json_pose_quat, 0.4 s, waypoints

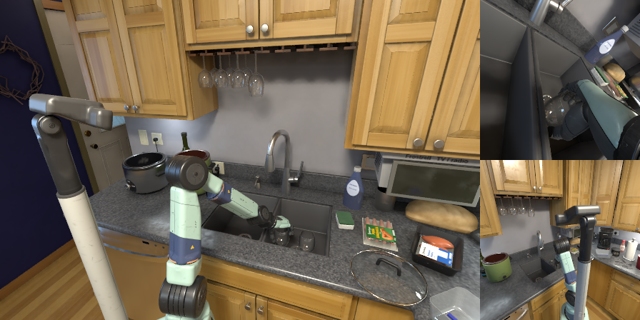R 498 197 878, 16 3 -99, 96 22 16, 68, tips 16 6 124, 22 89 125, 4 88 125, -12 85 122, -28 84 109. Camera -17 -574 1659, 36 84 -40, 91 -41 -4
{"arm": {"position": [0.498, 0.197, 0.878], "rotation": [0.055, 0.622, 0.779, 0.061], "gripper": 0.068, "thumb": [0.016, 0.006, 0.124], "index": [0.022, 0.089, 0.125], "middle": [0.004, 0.088, 0.125], "ring": [-0.012, 0.085, 0.122], "little": [-0.028, 0.084, 0.109]}}

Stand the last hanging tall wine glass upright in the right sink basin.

{"arm": {"position": [0.498, 0.197, 0.894], "rotation": [0.049, 0.623, 0.778, 0.063], "gripper": 0.096, "thumb": [0.016, -0.014, 0.122], "index": [0.021, 0.105, 0.125], "middle": [0.004, 0.106, 0.126], "ring": [-0.012, 0.108, 0.121], "little": [-0.028, 0.101, 0.103]}}
